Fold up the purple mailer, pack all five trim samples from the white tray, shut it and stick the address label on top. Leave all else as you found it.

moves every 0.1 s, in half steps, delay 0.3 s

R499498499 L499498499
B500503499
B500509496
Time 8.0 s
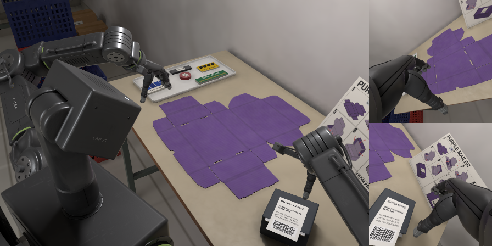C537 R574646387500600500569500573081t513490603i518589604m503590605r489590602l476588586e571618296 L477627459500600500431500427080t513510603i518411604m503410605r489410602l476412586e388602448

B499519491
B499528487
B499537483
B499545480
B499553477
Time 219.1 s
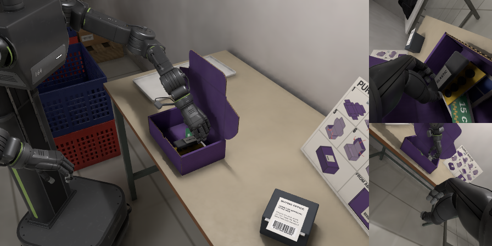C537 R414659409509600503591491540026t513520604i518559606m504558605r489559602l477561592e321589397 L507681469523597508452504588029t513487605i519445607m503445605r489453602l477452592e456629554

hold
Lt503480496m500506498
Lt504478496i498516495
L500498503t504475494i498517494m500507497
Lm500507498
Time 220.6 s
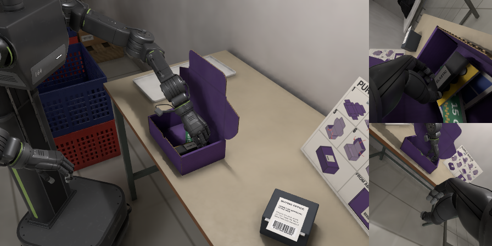C537 R413659409509600503591491540026t513520604i518559606m504558605r489559602l477561592e321589397 L507684469523597508452504588029t512487604i517445607m503445606r489453602l477452592e455630553

L499502504t500501500i500498500m500498500r500498500l500498500
Lt500502500i499498500m500498500r500497500l500497500
Lt500503500i500497500m500497500r500496500l500496500
Lt501506500i500489499m500489500r500490500l500488500
L499498501t501509500i500485499m500486500r500479500l500481501
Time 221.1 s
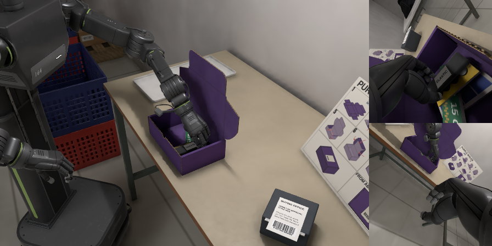C537 R413659408509600503591491540026t513520604i518559606m504558605r489559602l477561592e321589397 L507685469523597508452504588034t512489604i518443607m503443606r489452602l477451592e455631553

Lt501512500i500482499m500483500r500474500l499476499
Lt500512500i500485499m500485500r500478500l499480497
Lt500507500i500491499r500486499l500488496
Lt500501500m500495499l500494498
Lt500497500r500497500
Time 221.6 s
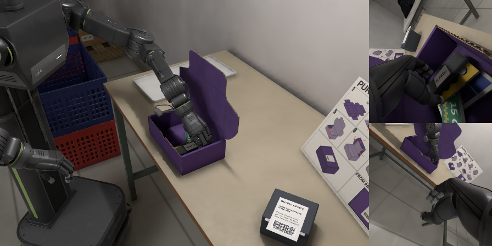C537 R413659409509600503591491540026t513520604i518559606m504558605r489559602l477561592e321589397 L507685469523597508452504588062t513500605i518425606m503426606r489428603l477427592e455631553

hold
L497494503
L497490503
L497462503
L496420507
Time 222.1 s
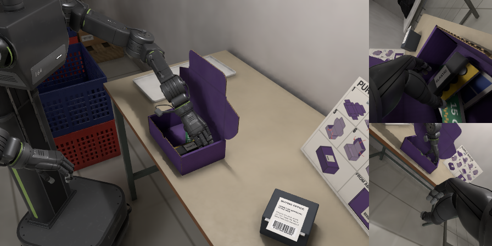C537 R413659409509600503591491540026t513520604i518559606m504558605r489559602l477561592e321589397 L507685469523597508452504588071t513502605i518419605m503419605r489418602l476419589e455631553

L478394524500498500500
L454394547
L432408571500496503500e514468592
L425420587500496503500e507472602
L426428596500494503500e500472606
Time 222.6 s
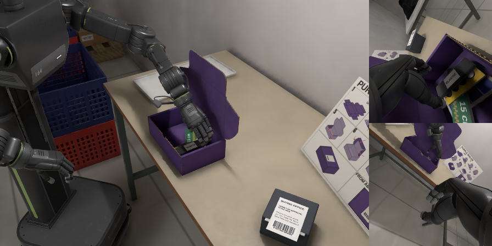C537 R413659408509600503591491540026t513520604i518559606m504558605r489559602l477561592e321589397 L505672471524597508452505588071t513502605i518419605m503419605r489418602l476418589e458625560

L431432604500494503500e493474605
L435436611500494503500e486472606
L439440615500494503500e477470611
L446444619500492503500e471452611
L453448624500492506500e460448617
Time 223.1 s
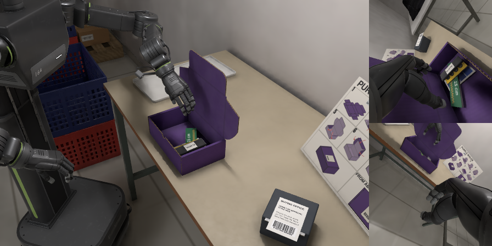C537 R413659409509600503591491540026t513520604i518559606m504558605r489559602l477561592e321589397 L490655490523597508449506586071t513502605i518419605m503419605r489418602l476418589e458619584

L460454628500490506500e447452618
L467458632499488504500e433460615
L475464635499488504500
L482468637499486504500
L491476640497486506500
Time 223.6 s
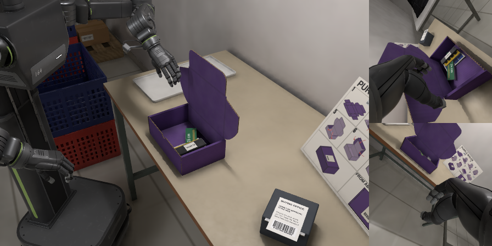C537 R413659409509600503591491540026t513520604i518559606m504558605r489559602l477561592e321589397 L480643516521597508444506582071t513502605i518419605m503419605r489418602l476418589e448610609

L499482640497484506500
L508490640497482506500
L513496640497480506500
L520506639496478504500
L528516638496476504500
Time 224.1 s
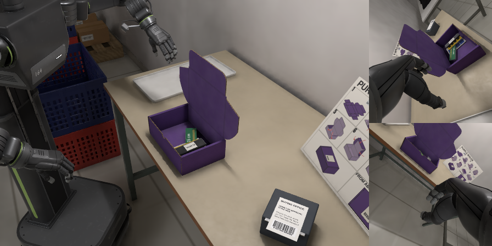C537 R413659409509600503591491540026t513520604i518559606m504558605r489559602l477561592e321589397 L477638546518598507435506576071t513502605i518419605m503419605r489418602l476418589e425604632

L535528633496474504500
L539540626494472506500
L543554619494468506500
L546566611493466507500
L544582600493462507500
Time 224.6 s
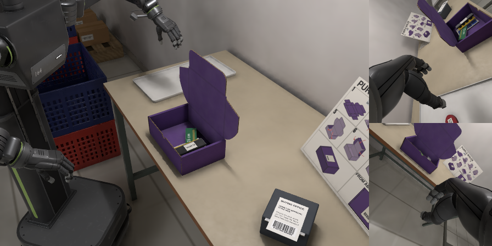C537 R413659409509600503591491540026t513520604i518559606m504558605r489559602l477561592e321589397 L483641575513599506423506564071t513502605i518419605m503419605r489418602l476418589e405599640

L541596586493460507500
L533612566493456507500
L525622546491454508500
L514602523491464506500
L506560509
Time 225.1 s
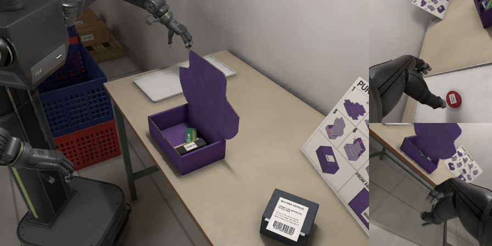C537 R413659409509600503591491540026t513520604i518559606m504558605r489559602l477561592e321589397 L493658597506600502408505540071t513502605i518419605m503419605r489418602l476418589e405599640

L501522501500492500500
L499504499
hold
hold
L499524496
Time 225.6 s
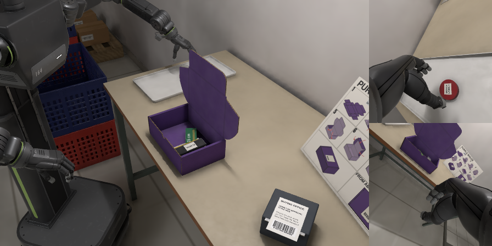C537 R414659409509600503591491540026t513520604i518559606m504558605r489559602l477561592e321589397 L495674602502600499402502521071t513502605i518419605m503419605r489418602l476418589e410602639

L502560490
L500582489
L500582492
L499566496
L497550500
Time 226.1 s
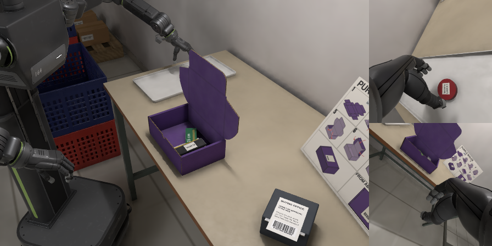C537 R413659409509600503591491540026t513520604i518559606m504558605r489559602l477561592e321589397 L496680601502600500402502521071t513502605i518419605m503419605r489418602l476418589e413605638

L499530501
hold
hold
hold
hold
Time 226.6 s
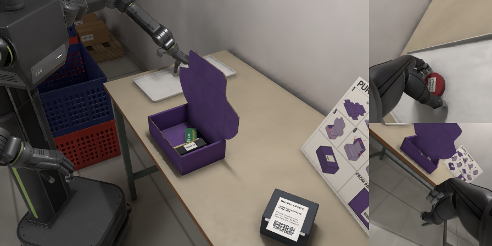C537 R413659409509600503591491540026t513520604i518559606m504558605r489559602l477561592e321589397 L496692600502600499402502521071t513502605i518419605m503419605r489418602l476418589e417609636

hold
L497498500
hold
L497498500500498500500
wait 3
Lt500497500i500504500m500504500r500503500l500501500
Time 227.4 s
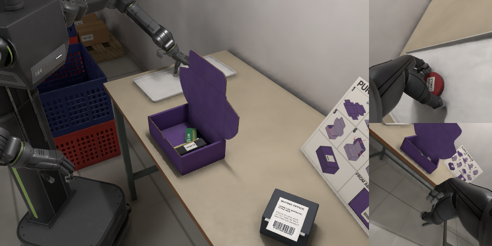C537 R414659409509600503591491540026t513520604i518559606m504558605r489559602l477561592e321589397 L496692600502600500402502521071t513502605i518419605m503419605r489418602l476418589e417609636

Lt500496500i500505500m500506500r500504500l500502501
Lt500496500i500505500r500504500
Lt500496500i500505500m500505500r500504500l500505502
Lt500496500i500506500m500505500r500504500l500503501
L499498499t500496500i500505500m500505500r500505500l500504501
Lt500496500i500505500m500505500r500505500l500506501
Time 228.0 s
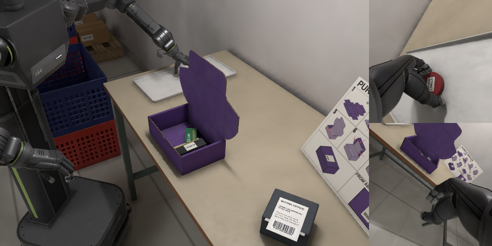C537 R414659409509600503591491540026t513520604i518559606m504558605r489559602l477561592e321589397 L496692600502600500402502520060t513498605i517424605m503425605r489423602l476421590e417609636

Lt500496500i500505500m500505500r500505500l500507501
Lt500501500i500505500m500500501r500505500l500507500
Li500505500m500499500r500505500l500505500
Lt500494500i500502500m500501500r500506500l500504500
Lt500484499i500505500m500504499
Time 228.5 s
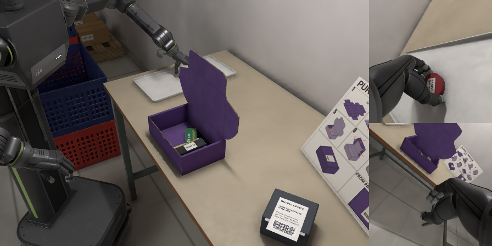C537 R414659409509600503591491540026t513520604i518559606m504558605r489559602l477561592e321589397 L496692600502600500402502521052t513495605i517432605m503430605r489430602l477430592e417609636

Lt501476497i500508499m500506499
Li500510499m500506499r500503499
L496492499500502500500t501478497i500513498m500509499l500502500
L486466491500506500500r501504499
L472444477499512499500
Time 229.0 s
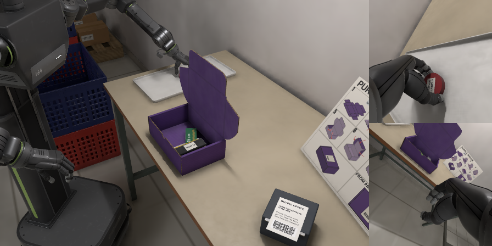C537 R414659409509600503591491540026t513520604i518559606m504558605r489559602l477561592e321589397 L496692600502600500402502520048t513492604i518432605m503430605r489434602l477434592e417609636

L451446447499516499500t500478497i499512498
L436464420500518500500
L434478400500518500500
L441484387500516500500
L450482382500512500500
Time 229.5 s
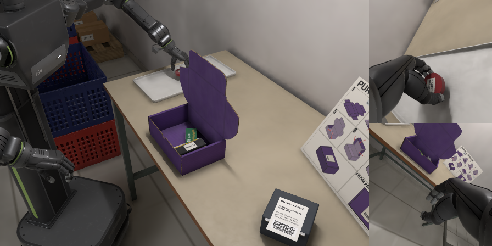C537 R413659409509600503591491540026t513520604i518559606m504558605r489559602l477561592e321589397 L489684592503600499404503529048t514493605i518433605m503430605r490435602l477436592e412605638

L458482379499510501500
L465478378499510501500e554528473
L472478377499510501500
L479476375500510500500
L485476375500508500500
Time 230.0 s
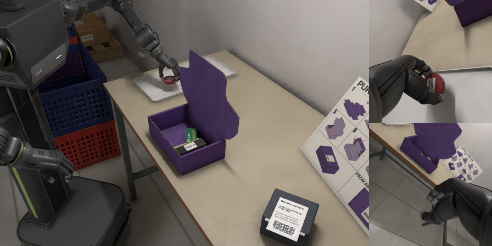C537 R414659409509600503591491540026t513520604i518559606m504558605r489559602l477561592e321589397 L478680567503600499407503537048t514493605i518433605m503430605r490435602l477436592e418609635

L489476377500508500500
L493474375499508499500
L496474375499508499500e582532412
L499472376499506499500e581526402
L503472377500506500500t499478497m501508499r500503500e575522394
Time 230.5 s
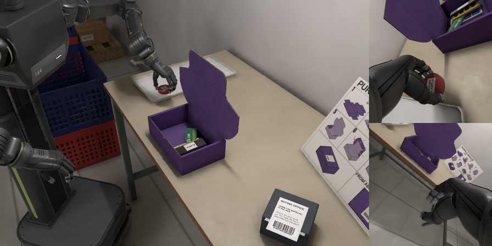C537 R414659409509600503591491540026t513520604i518559606m504558605r489559602l477561592e321589397 L475675539502600499410502543048t514493605i518433605m503430605r490435602l477436592e435617622

L508472376500506500500e570514391
L510472376499508501500e561508388
L513474376499508499500e557490383
L516478379499508499500e548482383
L519482390499508499500
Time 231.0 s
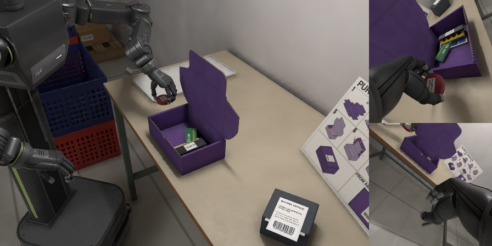C537 R414659409509600503591491540026t513520604i518559606m504558605r489559602l477561592e321589397 L477670512502600499412502548048t513493605i518433605m503430606r489435602l477436592e451622600

L512488427
L505494465
hold
hold
hold
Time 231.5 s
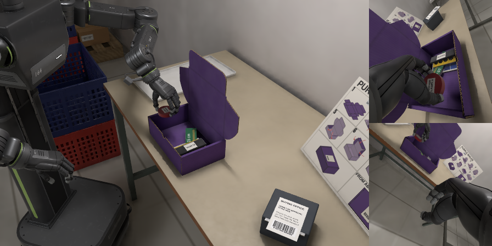C537 R413660408509600503591491540026t513520604i518559606m504558605r489559602l477561592e321589397 L480666491502600499414502552048t513493605i518433605m503430606r489435602l477436592e458619580

L500500503
hold
L501500504
L500500506
hold
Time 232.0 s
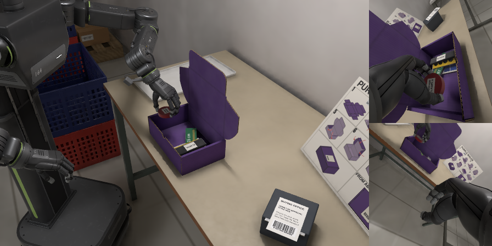C537 R413659408509600503591491540026t513520604i518559606m504558605r489559602l477561592e321589397 L480666491502600499415503552048t513493605i518433605m503430606r489435602l477436592e458619580

hold
hold
L499546501
L499592501
L500622503e485558490
L500616503e485552490
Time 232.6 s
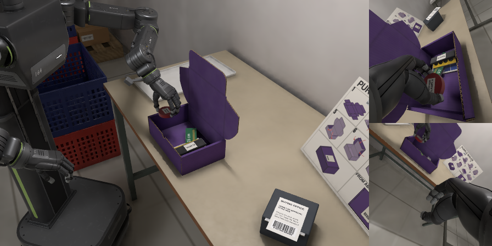C537 R413659409509600503591491540026t513520604i518559606m504558605r489559602l477561592e321589397 L480667491502600499414503552048t513493605i518433605m503430606r489435602l477436592e458620581

L499592504
L497564503
L497536503
hold
hold
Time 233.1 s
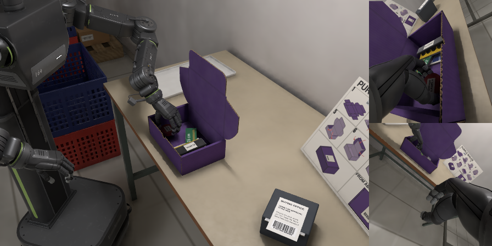C537 R414659409509600503591491540026t513520604i518559606m504558605r489559602l477561592e321589397 L480690491502600499415502552048t513493605i518433605m503430606r489435602l477436592e455631579

hold
Lt499489499i500506499m500504499r500502500
Lt500501500i500501500m500501500r500501500
Li500499500m500499500r500499500l500499500
Lt500501500i500498500m500498500r500498500l500498500
Lt500501500i500498500m500497500r500497500l500497500
Lt500502500i500497500m500497500r500496500l500496500
Lt500508500i500491500m500492500r500488500l500490500
Lt500509500i500491500r500488500l500489499
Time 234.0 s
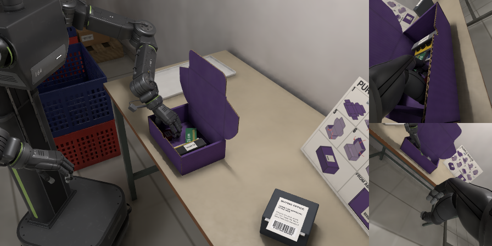C537 R413659409509600503591491540026t513520604i518559606m504558605r489559602l477561592e321589397 L480693491502600499415503552053t513495604i518431605m503428605r489433602l477434592e454632578

Lt499509500m500495500
Lt499505499l500495498
L499498501
Lt500500499
L499494501t500498500
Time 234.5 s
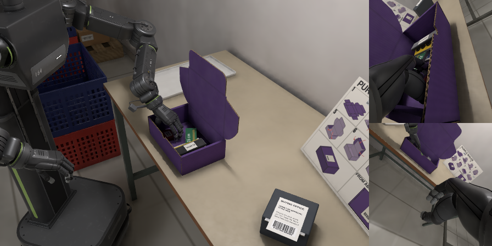C537 R413659409509600503591491540026t513520604i518559606m504558605r489559602l477561592e321589397 L480693491502600499415502552070t513504605i518421605m503421606r489420602l477422591e454632578

L500492503t500496501
L500466503
L499428501
L499398504497500500500e515450513
L498386507491498503500t500499500e514446523
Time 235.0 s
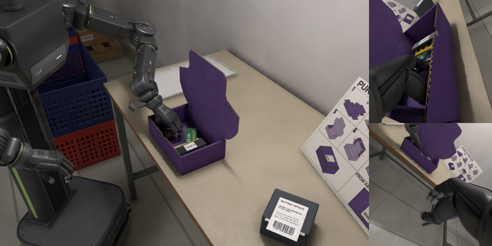C537 R413659409509600503591491540026t513520604i518559606m504558605r489559602l477561592e321589397 L480691491502600499414503552068t512502604i518421605m503421606r489420602l477421590e455631579

L498392518483494505500e505456540
L498402535473490509500e493466565
L498412547464488512500
L499420548462488512500
L501438538466490511500
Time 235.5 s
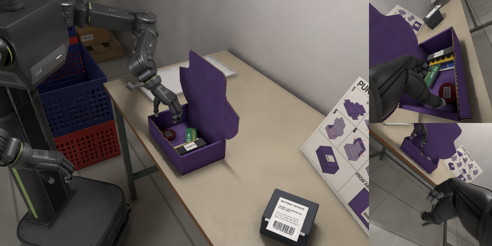C537 R413659408509600503591491540026t513520604i518559606m504558605r489559602l477561592e321589397 L480669493500599490413505549067t513500605i518421605m503421606r489420602l477421590e456622586

L500464523
hold
L497496503499498501500
L499500501
hold
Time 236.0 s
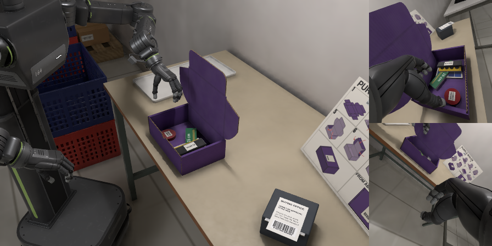C537 R413659409509600503591491540026t513520604i518559606m504558605r489559602l477561592e321589397 L480657500495595470410508542067t513500605i518421605m503421606r489420602l477421590e452619599

hold
B500498501
B501493506
B502485513
B503477519
B504469525
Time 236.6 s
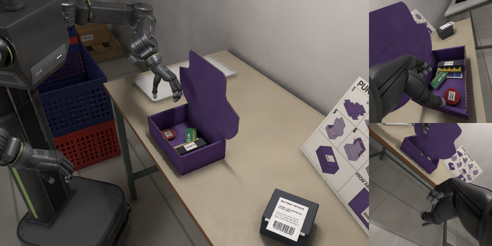C537 R414659409509600503591491540026t513520604i518559606m504558605r489559602l477561592e322589396 L480657500495595470409508541067t513500605i518421605m503421606r489420602l477421590e452620598

B506461531
B507455537
B508450541
B508445545
B509441548
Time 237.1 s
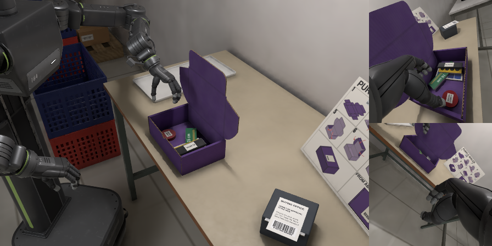C537 R422659399508600504587491548026t513520604i518559606m504558605r489559602l477561592e332589375 L479657496498595469406508533067t513500605i518421605m503421606r489420602l477421590e441620590

B510438551
B511436553
B511435554
B511435553
L499498501 B511436552
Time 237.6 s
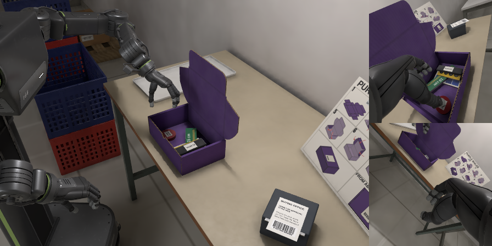C537 R439659381508600505577491563026t513520604i518559606m504558605r489559602l477561592e357589342 L479657487503595470402508515067t513500605i518421605m503421606r489420602l477421590e424620572

B510438551
B509441548
B509445545
B508450541
B507456536
